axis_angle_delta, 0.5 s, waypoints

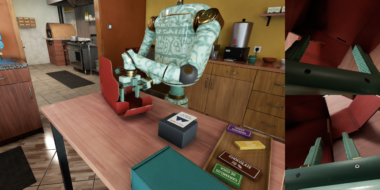R 313 -114 45, 97 -3 -24, -4 -100 0, 40. L 438 105 81, 3 2 -100, -98 -22 -3, 92. Base. Camera 788 832 414, -47 -80 -37, -86 50 2

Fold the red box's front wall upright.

right position: 0.2 0.1 -0.9; rotation: -0.15 0.98 0.09 0.4
left position: 0.0 0.0 -0.7; rotation: -0.17 0.97 -0.18 1.5; gripper: 9.2
base: 0.0 0.0 0.0
